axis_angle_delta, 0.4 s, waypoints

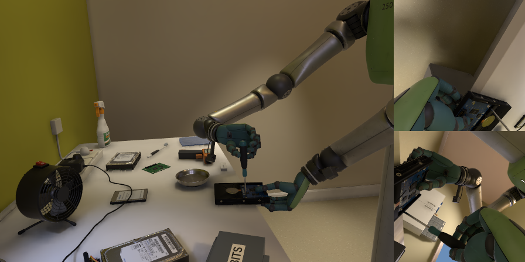R 582 -16 139, 29 95 -9, -96 29 2, 13, tips 14 30 126, 21 58 124, 4 58 124, -12 66 122, -27 70 109. L 527 -25 4, 84 -54 -6, -5 -18 98, 10, tips 16 -31 126, 23 -57 125, 4 -54 121, -12 -53 120, -28 -62 109. Camera 878 607 373, -25 -94 -24, -96 27 -4

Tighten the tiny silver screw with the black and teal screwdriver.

right position: -0.1 0.0 -0.2; rotation: 0.00 0.06 -1.00 6.6; gripper: 0.0; thumb: 0.2 2.8 -1.0; index: -0.1 -1.3 -0.6; middle: 0.1 -1.2 -0.5; ring: 0.0 0.0 0.1; little: 0.0 0.0 0.0
left position: 0.0 0.1 -0.2; rotation: 0.45 0.85 0.29 0.2; gripper: 0.0; thumb: 0.1 -2.3 -0.7; index: -0.1 0.5 -0.2; middle: 0.0 0.7 -0.3; ring: 0.0 0.2 0.1; little: 0.0 -0.1 0.0
